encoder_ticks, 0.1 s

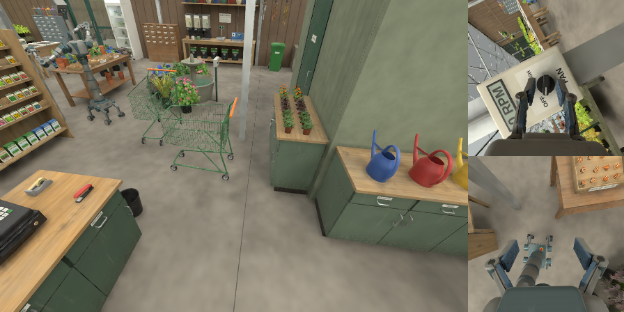R joints -25 143 64 141 -72 65 -92, 324 -111 1280, 45 4 -89, 10 -100 1, 96. L joints 26 57 0 111 59 -50 72, 593 394 1272, 94 -25 -25, -11 48 -87, 38. Torso joints 486. Base. Camera -3666 2538 1985, 25 -74 -62, -94 -35 3
1765,3673,2771,3650,1232,2784,1000,96,2339,2694,2043,3315,2714,1480,2865,38,486,0,0,2048

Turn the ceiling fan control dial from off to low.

1766,3673,2771,3652,1233,2784,1001,96,2377,2676,2013,3275,2714,1489,2842,34,486,0,0,2048
